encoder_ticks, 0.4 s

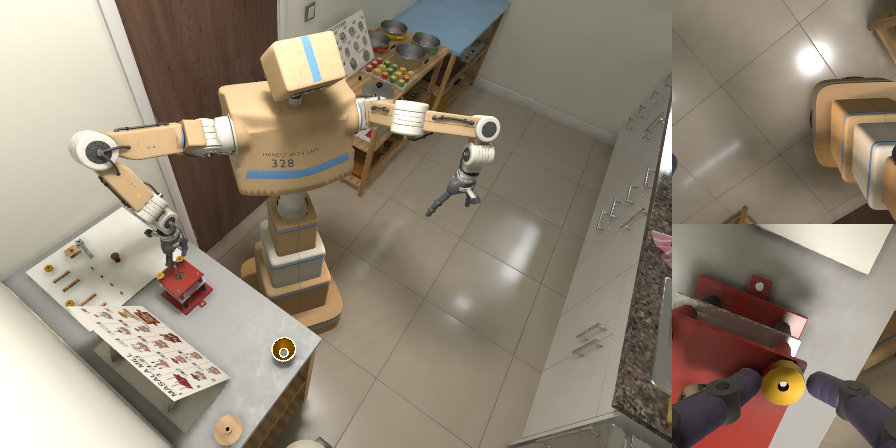R joints -34 117 -23 134 -28 -17 -18, 161 -452 143, -1 1 -100, -82 57 1, 27, tips 0 -22 146, 0 22 147. L joints 126 -13 104 91 84 34 -76, 385 414 402, 0 0 -100, 0 -100 0, 126, tips 0 75 146, 0 -74 147. Torso joints 642. Base. Camera 955 -293 1305, -54 29 -79, 34 93 10
1657,3384,1783,3575,1730,1859,1845,27,0,-22,146,0,22,147,3478,1903,3234,3087,3001,2439,1183,126,0,75,146,0,-74,147,642,0,0,2048

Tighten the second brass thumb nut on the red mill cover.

1668,3377,1781,3576,1718,1857,2014,8,0,-18,146,0,17,147,3479,1903,3234,3087,3001,2439,1182,126,0,75,146,0,-74,147,642,0,0,2048
